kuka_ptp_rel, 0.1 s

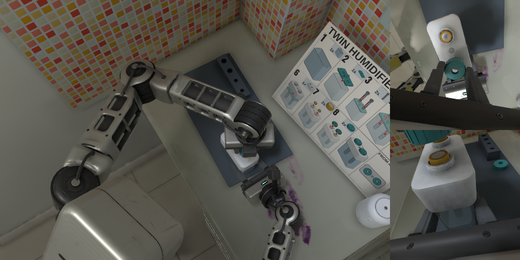R joints 46 -8 -57 50 -80 55 -80, 437 225 61, -17 91 -38, 98 18 1, 51. L joints 71 50 -64 106 -99 104 122, 436 229 173, 0 0 -100, 94 -34 0, 35. Torso joints 471. Base. Camera 258 -7 1108, 8 34 -94, 93 -36 -5

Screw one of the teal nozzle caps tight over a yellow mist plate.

R: GRIP(41.4)
L: PTP_REL {A1 -0.01, A2 -0.12, A3 -0.02, A4 -0.12, A5 -0.07, A6 -0.01, A7 -0.01}
L: GRIP(0.0)
